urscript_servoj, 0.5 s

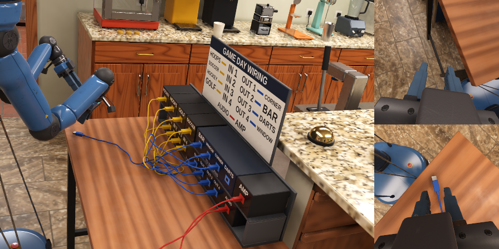R joints -41 20 92 26 -111 -91, 371 164 888, -27 31 -91, 62 78 8, 28. L joints 58 2 117 40 -110 -69, 381 443 913, 54 -29 -79, -47 -88 0, 34. Torso joints 667. Base. Camera 124 -1350 1662, 38 81 -44, 92 -36 14
servoj([-0.7243, 0.3577, 1.6068, 0.4530, -1.9287, -1.5922]) # right
rq_move(180) # right
servoj([1.0132, 0.0278, 2.0462, 0.7042, -1.9260, -1.1992]) # left
rq_move(163) # left
set_torso([0.667])
set_base([0.000, 0.000, 0.0000])

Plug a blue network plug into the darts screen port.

servoj([-0.7430, 0.3974, 1.4873, 0.4227, -1.9257, -1.6043]) # right
set_base([0.000, 0.000, -0.0002])
